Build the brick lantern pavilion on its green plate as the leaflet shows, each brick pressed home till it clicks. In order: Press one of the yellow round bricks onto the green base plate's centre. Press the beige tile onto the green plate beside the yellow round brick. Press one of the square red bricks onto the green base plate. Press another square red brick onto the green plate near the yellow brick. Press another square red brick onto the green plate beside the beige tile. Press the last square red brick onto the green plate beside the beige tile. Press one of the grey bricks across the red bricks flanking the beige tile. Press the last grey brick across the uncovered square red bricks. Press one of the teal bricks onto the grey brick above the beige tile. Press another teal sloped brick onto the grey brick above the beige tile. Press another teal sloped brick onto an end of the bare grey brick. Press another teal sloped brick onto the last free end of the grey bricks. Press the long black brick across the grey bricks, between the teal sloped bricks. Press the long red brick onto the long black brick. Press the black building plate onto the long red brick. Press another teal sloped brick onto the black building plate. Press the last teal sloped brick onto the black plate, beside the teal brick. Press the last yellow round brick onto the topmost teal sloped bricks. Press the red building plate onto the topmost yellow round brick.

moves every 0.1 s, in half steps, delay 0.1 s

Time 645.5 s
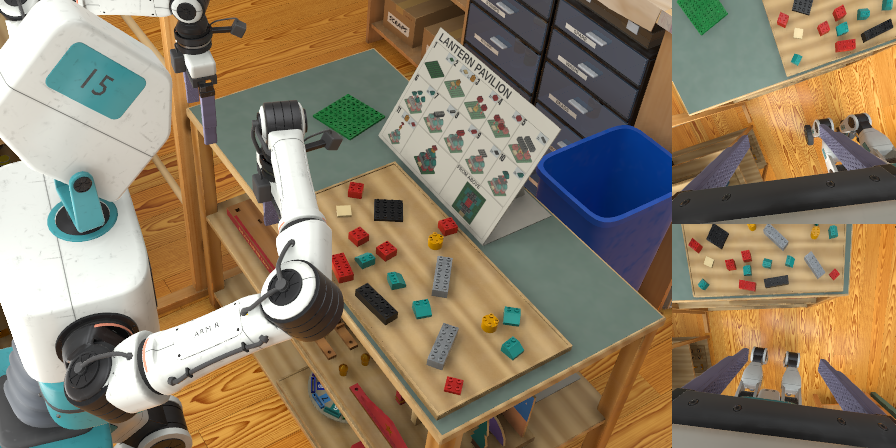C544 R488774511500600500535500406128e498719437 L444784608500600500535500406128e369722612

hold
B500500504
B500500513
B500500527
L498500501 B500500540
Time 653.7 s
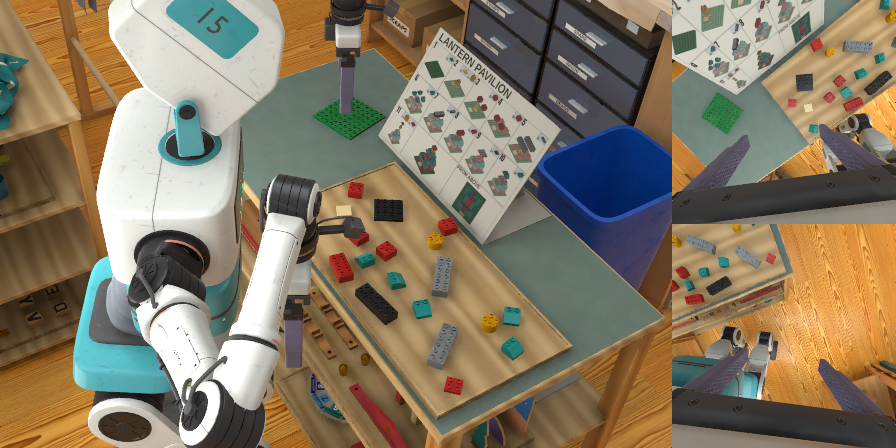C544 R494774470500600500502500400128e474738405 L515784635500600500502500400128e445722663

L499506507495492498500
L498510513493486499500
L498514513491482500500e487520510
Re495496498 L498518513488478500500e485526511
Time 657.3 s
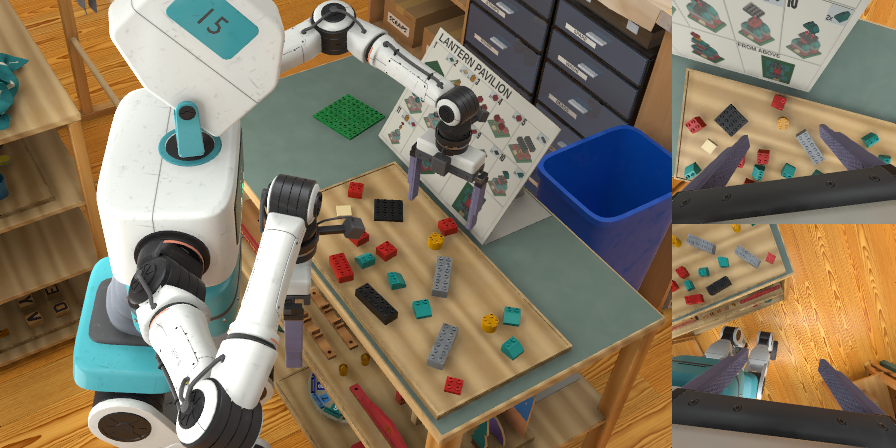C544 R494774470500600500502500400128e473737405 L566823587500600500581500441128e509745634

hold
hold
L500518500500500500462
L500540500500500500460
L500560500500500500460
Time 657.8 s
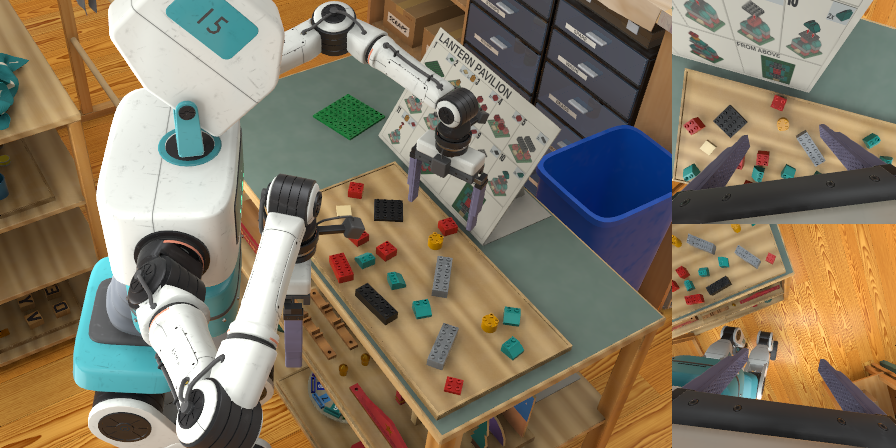C544 R494774470500600500502500400128e473737405 L566825587500600500581500441128e509746635

L500568500
L499556498500500500460
L500536500500500500460e504510495
L500520500499500498474
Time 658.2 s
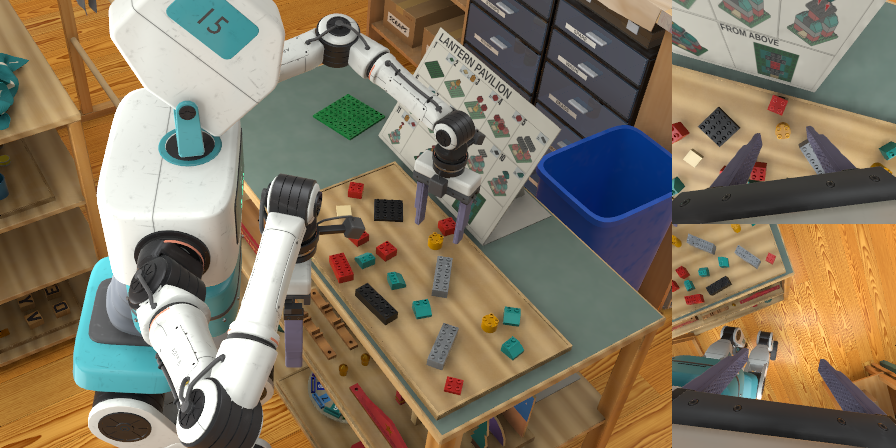C544 R494774470500600500502500400128e473737405 L566838587500600500581501441071e510752634

L502510499
L500504500
L500502500
hold
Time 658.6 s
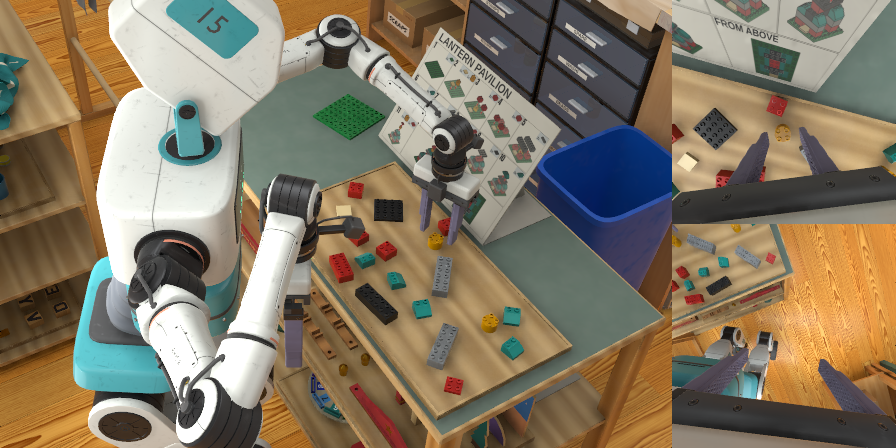C544 R494774470500600500502500400128e473737405 L566840587500600500581500441055e510753634

hold
hold
L498514501500502500490
L497526502500504500500
L497526502
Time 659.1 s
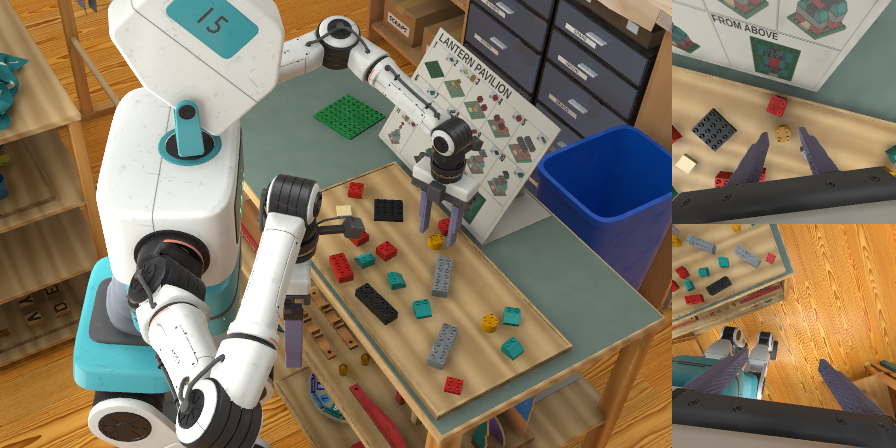C544 R494774470500600500502500400128e473737405 L565842587500600500580500440055e510753634

L498518501
L500512500500500500493
L500508500
hold
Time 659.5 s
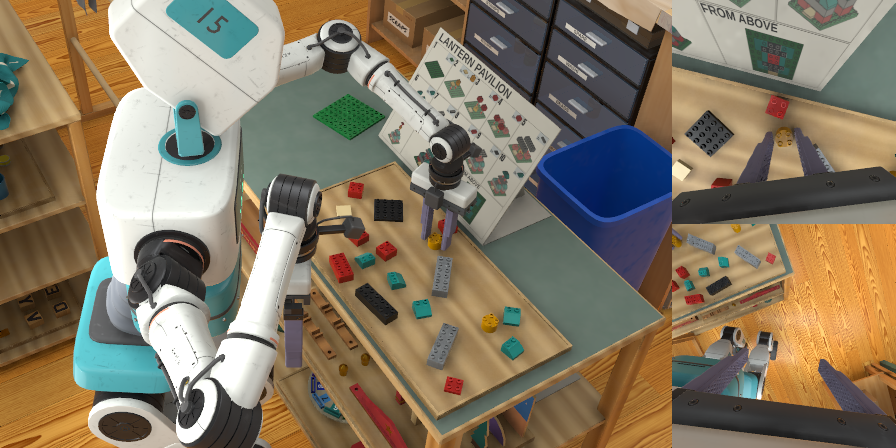C544 R494774470500600500502500400128e473737405 L565846587500600500580500440038e510756634

hold
L500500500500500500461
hold
hold
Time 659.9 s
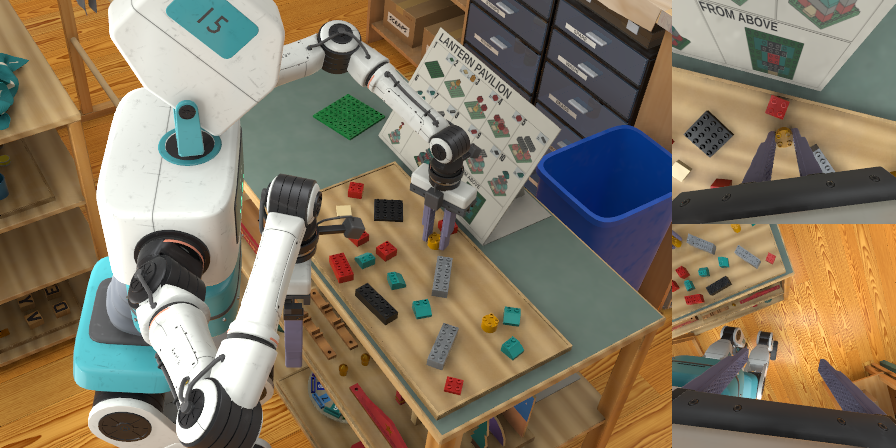C544 R494774470500600500502500400128e473737405 L565846587500600500580500440030e510756634

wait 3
L500488500
L498474501
L493454516
L485444534
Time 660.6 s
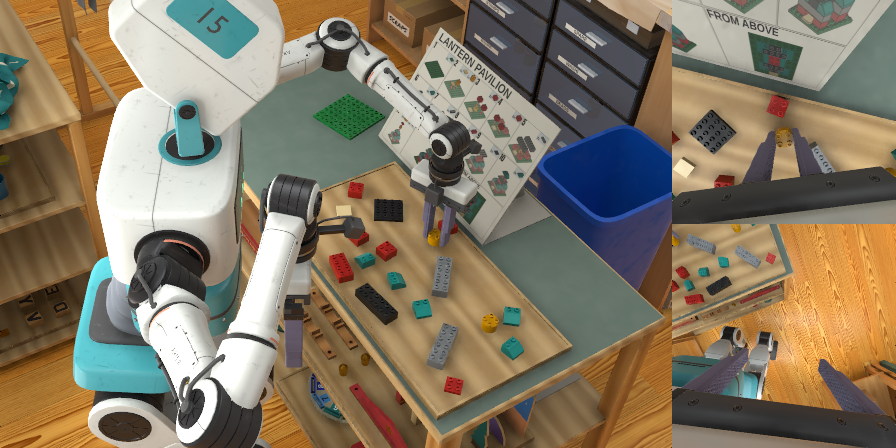C544 R494774470500600500502500400128e473737405 L565842588500600500580500439030e510755634

L473456561501502502500e461474549
L463474585501504502500e449482561
L459486594e441492566
L459494594501502502500
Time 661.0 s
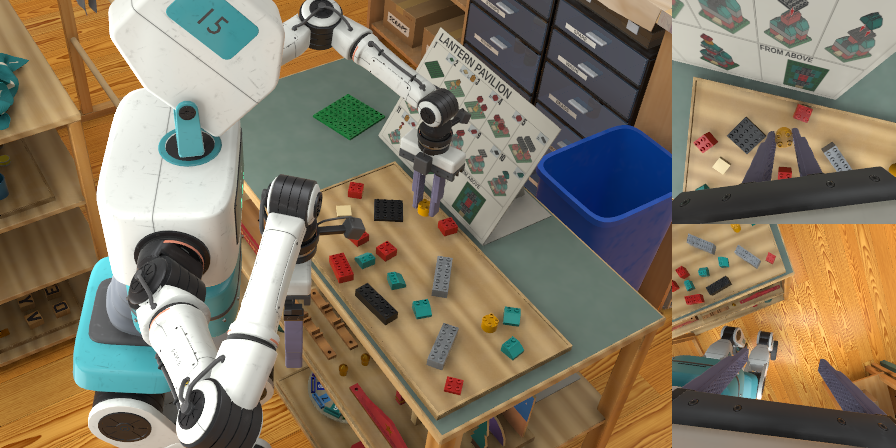C544 R494774470500600500502500400128e473737405 L558834602501600500579499438030e502750645

L459498594501502502500
L457498595501502502500
L457500595500504500500
L459500594
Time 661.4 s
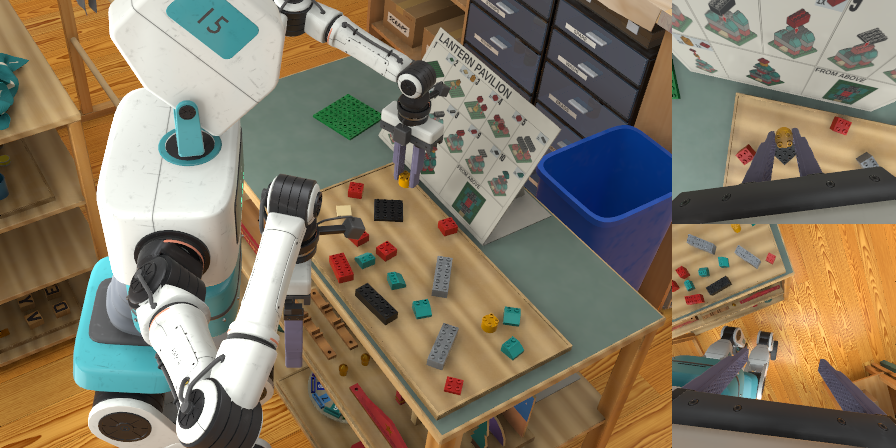C544 R494774470500600500502500400128e473737405 L549833624500600500577500437030e487751659

L459500594501502502500e432504534
L459500594501502502500
L459500594501502502500
L458500597503502501500
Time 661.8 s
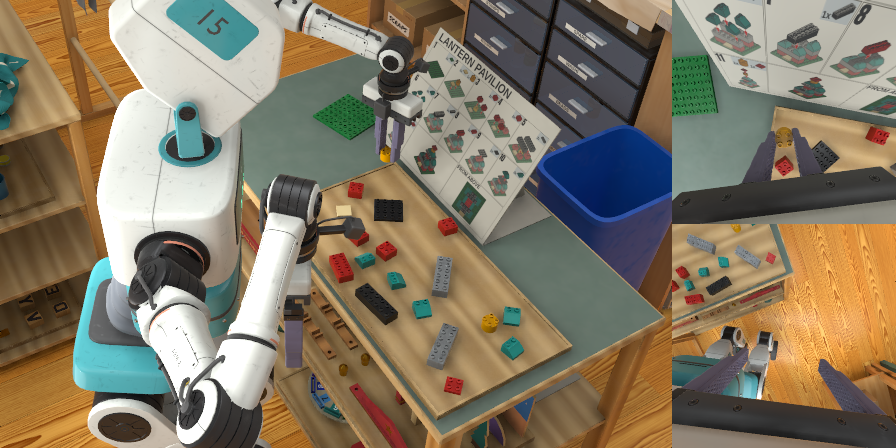C544 R494774470500600500502500400128e474737405 L540833644500600499576499435030e471753667

L458500597503502501500
L459500594500502500500
L459500594500502500500
L460500596501504502500
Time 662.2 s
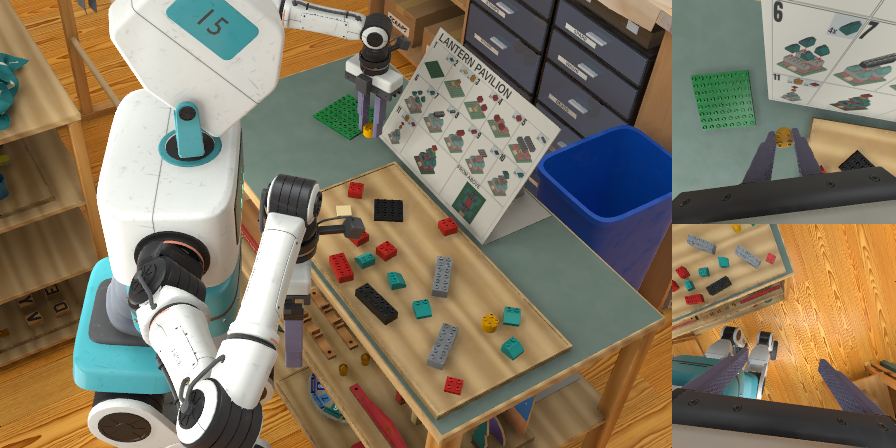C544 R494774470500600500502500400128e474737405 L531833666500600499575499434030e457757671

L460500596
L465502596502502499500
L469506596502502499500
L478512591503502501500
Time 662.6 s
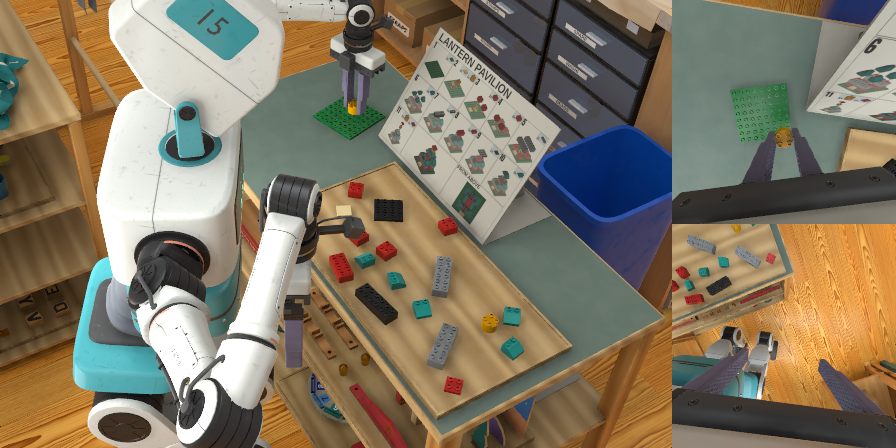C544 R494774470500600500502500400128e474737405 L522833687500600499573499432030e449760672

L489530561503502501500
L499548531
L502542512
L501526502
